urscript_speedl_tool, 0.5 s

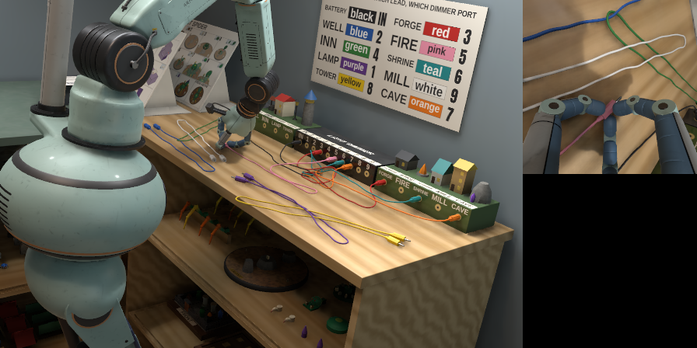R -48 531 1670, -35 82 46, 44 -29 85, 12, tips 0 -15 132, 11 6 132, -12 7 132. Base. Camera 539, 4 34 94, 99 -11 0

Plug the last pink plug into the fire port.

speedl(in_tool([0.017, 0.010, -0.028, 0.00, 0.00, 0.00]), a=5)
rq_move(255)
set_thumb([0.000, 0.002, -0.001])
set_index([0.000, 0.000, 0.000])
set_middle([0.002, -0.002, -0.001])
set_base([0.000, 0.000, 0.000])
